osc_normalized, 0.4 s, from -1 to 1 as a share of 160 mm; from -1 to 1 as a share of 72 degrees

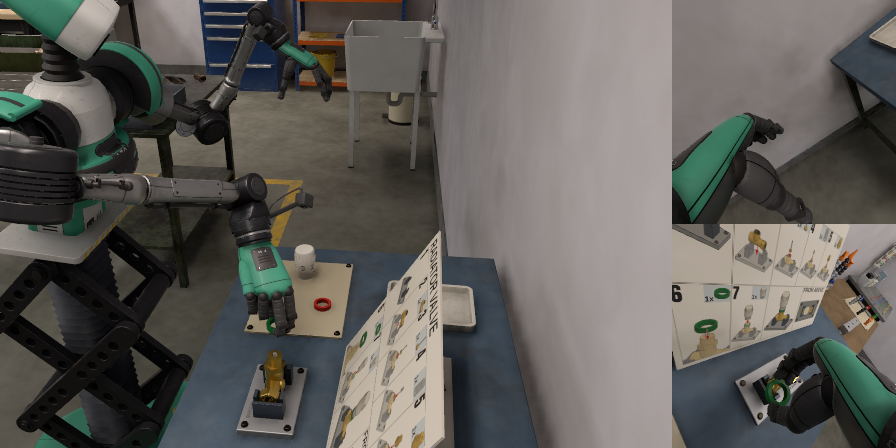R 483 -270 119, 0 1 -100, 51 -86 -1, 29, tips 14 21 124, 23 64 125, 6 65 125, -10 43 55, -22 42 51. L 420 424 298, 0 0 -100, -100 0 0, 96, tips 15 12 123, 21 -106 124, 4 -106 125, -13 -107 122, -28 -104 102. Base. Camera 666 -1027 726, -10 87 -48, 99 11 0

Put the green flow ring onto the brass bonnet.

[0.020, -0.303, 0.034, 0.007, 0.001, 0.134, 0.71, 0.000, 0.000, 0.000, 0.000, 0.000, 0.000, 0.000, 0.000, 0.000, 0.000, 0.000, 0.000, 0.000, 0.000, 0.000, 0.000, 0.000, 0.000, 0.000, 0.000, 0.000, -1.00, 0.000, 0.000, 0.000, 0.000, 0.000, 0.000, 0.000, 0.000, 0.000, 0.000, 0.000, 0.000, 0.000, 0.000, 0.000, 0.000, 0.000, 0.000]
